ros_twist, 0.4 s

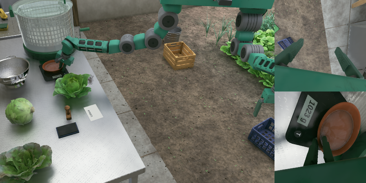R -38 -940 22, -9 -38 -92, -23 -89 39, 15. L 535 235 221, 0 0 -100, 0 -100 0, 104. Base. Camera 1423 -388 1040, -78 0 -63, -3 100 4

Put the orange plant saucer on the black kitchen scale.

right_twist: {linear: {x: 0.012, y: 0.048, z: 0.120}, angular: {x: 0.01, y: 0.03, z: 0.00}}
right_gripper: {position: 0.055}
left_twist: {linear: {x: 0.000, y: 0.000, z: 0.000}, angular: {x: 0.00, y: 0.00, z: 0.00}}
left_gripper: {position: 0.104}
cmd_vel: {linear: {x: 0.000, y: 0.000}, angular: {z: 0.000}}
